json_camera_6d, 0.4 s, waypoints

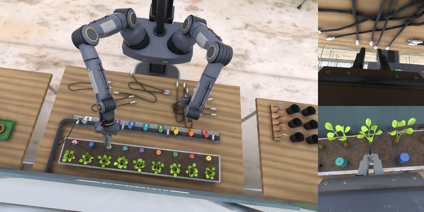R -268 194 992, -11 89 44, -99 -11 -1, 10. L 186 -59 1196, 4 -42 91, -99 -11 -1, 27. Base. Camera 1957, 5 -35 -94
{"right": {"position": [-0.268, 0.194, 0.992], "rotation": [-0.040, 0.436, -0.899, -0.993, -0.113, -0.011], "gripper": 0.010}, "left": {"position": [0.186, -0.059, 1.196], "rotation": [-0.105, 0.902, 0.418, -0.994, -0.112, -0.007], "gripper": 0.027}, "base": [0.000, 0.000, 0.000]}

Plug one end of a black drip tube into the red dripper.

{"right": {"position": [-0.268, 0.196, 1.002], "rotation": [-0.041, 0.445, -0.894, -0.993, -0.114, -0.011], "gripper": 0.000}, "left": {"position": [0.185, -0.058, 1.196], "rotation": [-0.106, 0.903, 0.415, -0.994, -0.113, -0.007], "gripper": 0.027}, "base": [0.000, 0.000, 0.000]}
